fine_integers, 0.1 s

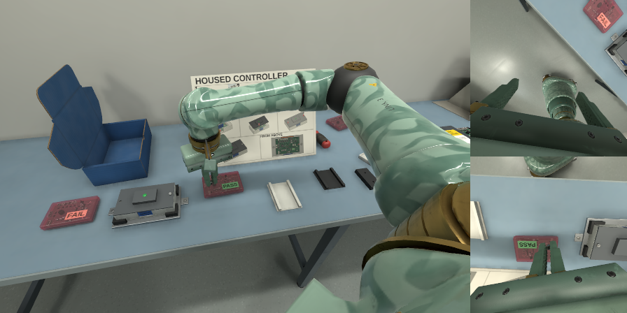R 481 -231 91, -1 -1 -100, 23 97 -1, 8. L 456 241 242, 0 0 -100, 0 -100 0, 110. Base. Head -39 41. Camera 158 -53 496, 58 -47 -66, -63 -78 0
48125,-23126,9084,-3603,-31172,217,814,45614,24145,24238,-31402,-5,6,11000,0,0,0,-6810,7242

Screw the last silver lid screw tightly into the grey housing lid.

51645,-17673,9110,1527,-31402,125,661,45610,24161,24233,-31418,-12,1,11000,1,0,-1,-6797,7239
